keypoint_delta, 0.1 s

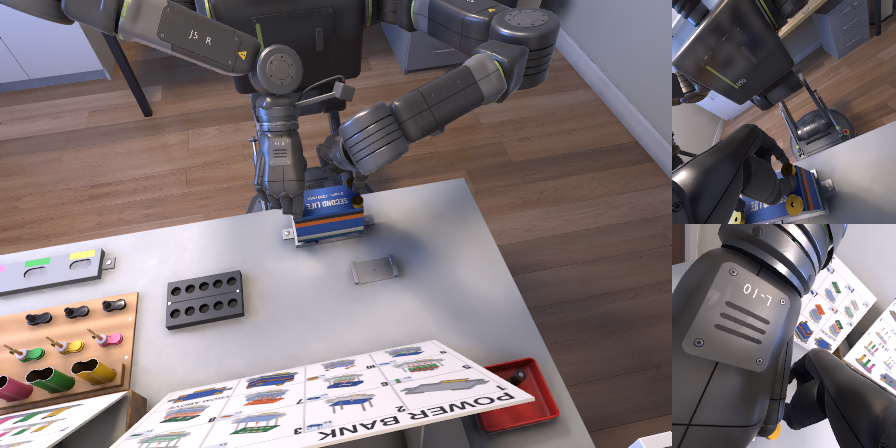R -84 566 436, 0 100 0, 3 0 -100, 7, tips 16 31 124, 16 62 126, 7 45 63, -10 43 56, -22 41 51. L 11 566 495, 0 100 0, 36 0 -93, 7, tips 16 -32 124, 16 -62 125, 7 -45 63, -11 -43 56, -22 -42 51. Base. Camera 669, -3 82 58, 100 3 0

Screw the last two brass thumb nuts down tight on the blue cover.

R500495500499500505501500496t500499500i500501500m500500500r500499500l500500500 L500495499503500496498500504t500501500i500499500m500500500r500501500l500500500 B500500500
